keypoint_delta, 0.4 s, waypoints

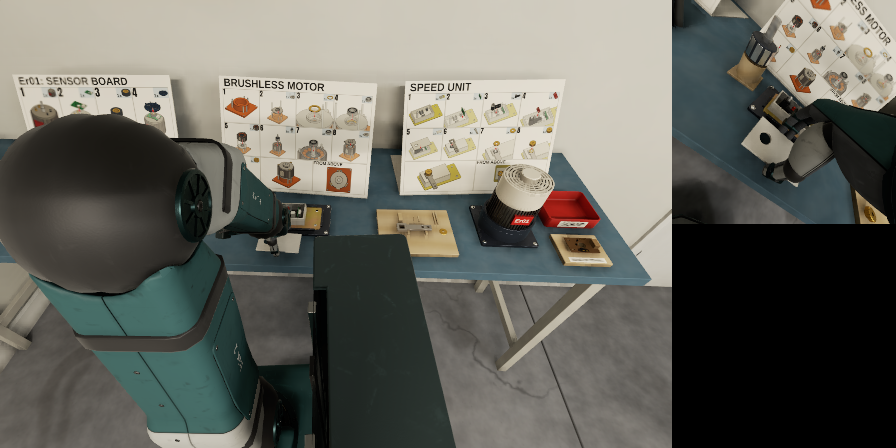R -137 598 488, -3 100 1, 5 -1 100, 51, tips 15 13 124, 23 79 125, 6 79 125. Base. Head -92 48. Camera 641, 0 74 67, 100 0 0

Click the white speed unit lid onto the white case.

R498465554504500514501500483t502522497i499489499m499490498 B500500500 E501500
